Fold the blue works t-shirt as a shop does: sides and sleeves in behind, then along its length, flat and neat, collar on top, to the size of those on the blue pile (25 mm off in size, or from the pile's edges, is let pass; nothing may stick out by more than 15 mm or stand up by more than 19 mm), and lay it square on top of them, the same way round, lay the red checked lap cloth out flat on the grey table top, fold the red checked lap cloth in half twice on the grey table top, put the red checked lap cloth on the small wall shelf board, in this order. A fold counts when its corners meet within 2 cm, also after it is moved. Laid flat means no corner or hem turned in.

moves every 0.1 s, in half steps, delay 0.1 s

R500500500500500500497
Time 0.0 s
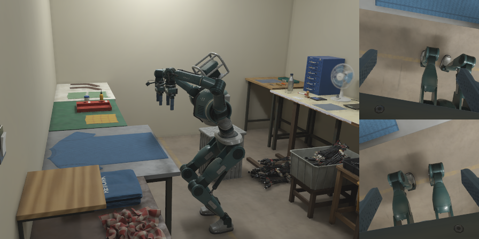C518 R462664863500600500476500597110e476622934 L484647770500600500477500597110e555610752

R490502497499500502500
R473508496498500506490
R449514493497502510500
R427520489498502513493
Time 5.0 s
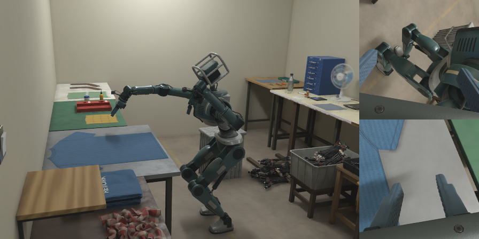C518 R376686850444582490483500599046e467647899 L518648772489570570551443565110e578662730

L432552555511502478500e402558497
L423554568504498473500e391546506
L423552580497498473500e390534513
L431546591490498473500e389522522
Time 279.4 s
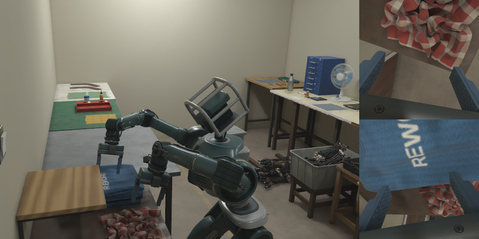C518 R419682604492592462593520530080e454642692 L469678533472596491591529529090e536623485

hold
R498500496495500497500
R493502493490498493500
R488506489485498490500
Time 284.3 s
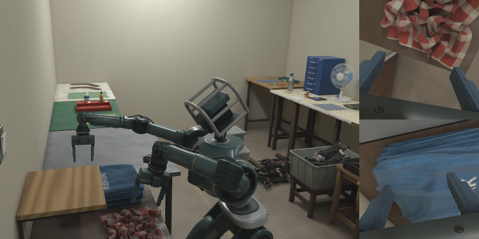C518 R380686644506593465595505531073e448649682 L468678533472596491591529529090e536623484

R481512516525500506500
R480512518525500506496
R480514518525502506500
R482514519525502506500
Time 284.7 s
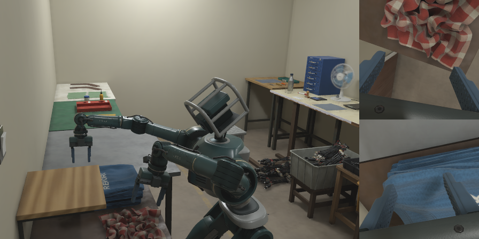C518 R376689647502598482595504531064e446647677 L468678533472596491591529529090e536623484

R485520514524500507500
R490528507524500507497e500494493
R494532505524502507500e500498497
R494532501523502509500e496500495
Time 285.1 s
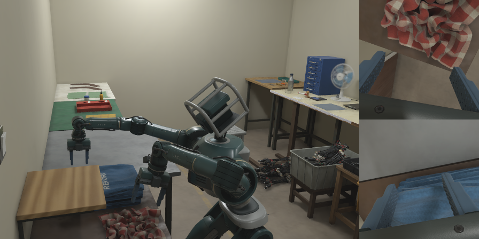C518 R373693650497600501595503531061e446647673 L468678533472596491591529529090e536623484

R496532499521500508500e496508495
R498528496518500506500e499504492
R502522487510500503500e499506492
R507514480e499504494
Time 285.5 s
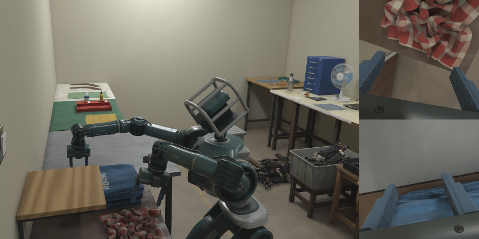C518 R372700650491598517595503531061e445647671 L468678533472596491591529529090e535623484

R507508480
R504502483500500500497
R503500490
hold
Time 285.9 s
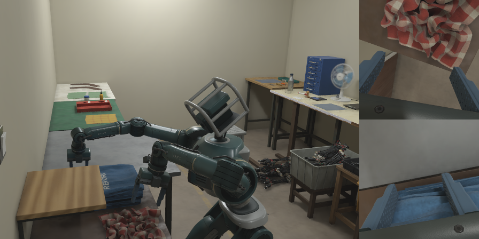C518 R373702646491598518595503531059e445648670 L468678533472596491591529529090e536623484

hold
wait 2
R500500500500500500503
hold
hold
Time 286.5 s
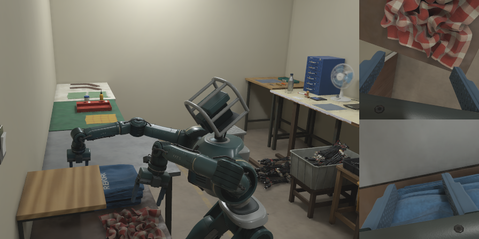C518 R373702646491598518595503531061e445648670 L468678533472596491591529529090e536623484

R500500500500500500497
hold
R500498503497500500500
R499496509496500499500
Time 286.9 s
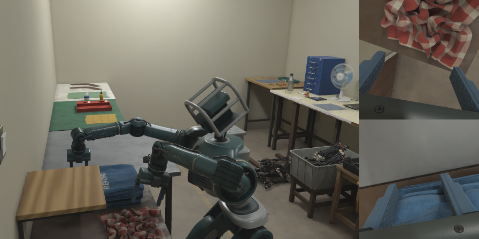C518 R373702646491598518595503531058e445648670 L468678533472596491591529529090e536623484

R495494514491500499504
R496488517486500495500
R498480516482498494505
R501472508479498495500
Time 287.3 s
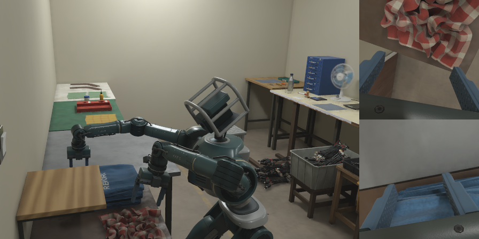C518 R373700649493599510595503531066e445648672 L468678533472596491591529529090e536623484

R503468502477500494503
R504468501476500493500
R507472497476498493504
R511476491477498494500
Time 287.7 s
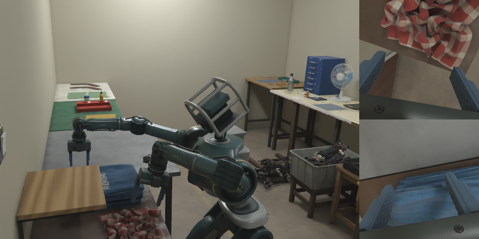C518 R373693649498600492595504531073e446647674 L468678533472596491591529529090e536623484

R518480486477500494500
R519482484477500494500
R520482482477500494506
R521484481479498492500
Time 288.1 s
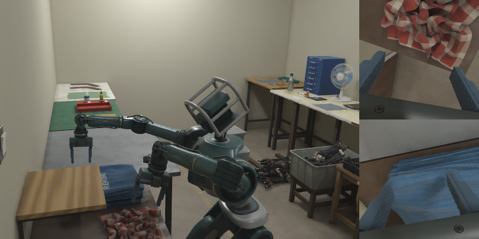C518 R378688646503596473595505530079e447647680 L468678533472596491591529529090e536623484

R520486482479498492500
R514488488482500494500
R510492493490500497500
R505496496
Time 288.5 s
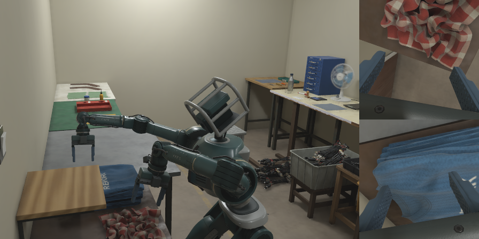C518 R381686643507592462595505530079e448648683 L468678533472596491591529529090e536623484

hold
hold
R501500496498500499500 L495502504499504504497
R503498490497500498500 L487504508500510507489
R504498481496500499500 L479506512501516513500
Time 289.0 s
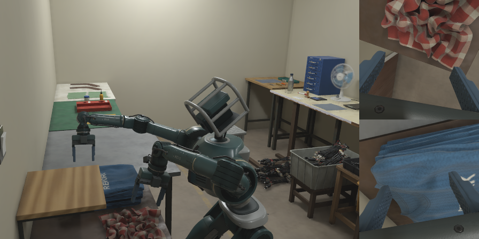C518 R381685642507592461595505531079e448648683 L468678533471595491591530528090e535623484

R505498476496500499500 L473506518502522518490
R507496476494500498500 L471506521501524520500
R507496473494498498500 L471508521499524522492
R506498475494500498500 L471508521499524522500
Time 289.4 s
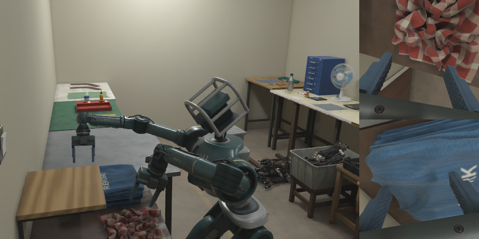C518 R382685638508590458595505530079e448649683 L463679537459591496590541515071e535626483

R506498475494500498500 L472508519501524520493
R507496476494500498500 L472508519501524520500
R507496473495498497500 L472506522501524520492e499512494
R506496475495498497500 L472506522501524520500
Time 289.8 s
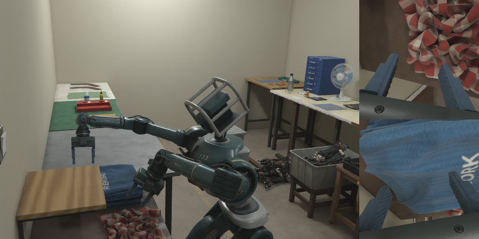C518 R384684632510588454595505530079e448649682 L456681541445583505583555499056e534630481

R506498475494500498500 L473506520501524520492
R506498475494500498500 L473506520501524520500
R507496476494500498500 L472506522502524521494
R508498471492500497500 L464512523505522521500
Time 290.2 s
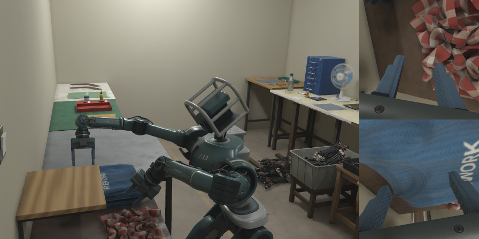C518 R385683627512586451595505531079e447650681 L450682545435574515573567485040e533633480

R508500469491500496500 L460516525509522519494
R509500467489500495500 L456516528511522520500
R510500468489500495500 L456516528511522520493
R509500467489500495500 L456516528511522520500
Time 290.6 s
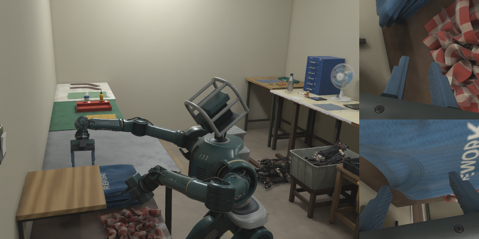C518 R387683620514582445595504531079e446652680 L441685551428562530558578478028e530639479

R509500467489500495500 L456516528513522519494
R509500467491498496500 L457518526513522519500
R509500467491498496500e499502492 L459516527512522518494
R509500467489500495500 L459516527511522520500
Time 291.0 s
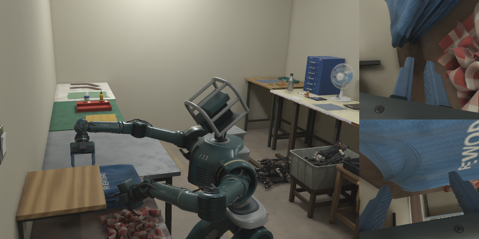C518 R389683613518577439595503531079e446654678 L431689557426548547542588477015e524647479

R510500468489500495500 L457516526511522520500
R510502465489500495500 L453516521510520517500
R511502461489500495500 L450516516509516511500
R511504456489500495500 L445516512507514507500
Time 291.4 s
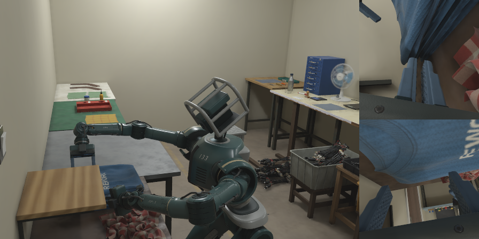C518 R391683606521571433595501531079e445655677 L422693562429534562526594478008e516651483

R512506455491500496500 L440514509504512505503
R514508456491500496500 L437514506502510504503
R513506458491500496500 L437514506503508502500
R511506464492500497500 L435512505503504502497
